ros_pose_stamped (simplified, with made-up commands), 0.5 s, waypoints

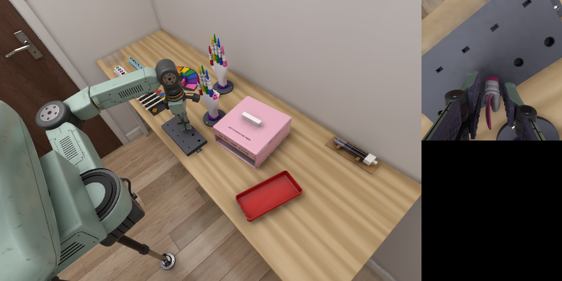R 574 266 837, 0 0 -100, 59 80 0, 24. Base. Camera 360 -337 1495, 28 55 -79, 78 -61 -15
pose: {position: {x: 0.5738, y: 0.2664, z: 0.8370}, orientation: {x: -0.313, y: -0.950, z: 0.000, w: 0.000}}
gripper: {position: 0.0240}
base: {forward: 0.0000, left: 0.0000, turn_left: 0.000}

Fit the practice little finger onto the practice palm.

pose: {position: {x: 0.5737, y: 0.2664, z: 0.8372}, orientation: {x: -0.313, y: -0.950, z: 0.000, w: 0.000}}
gripper: {position: 0.0000}
base: {forward: 0.0000, left: 0.0001, turn_left: 0.000}
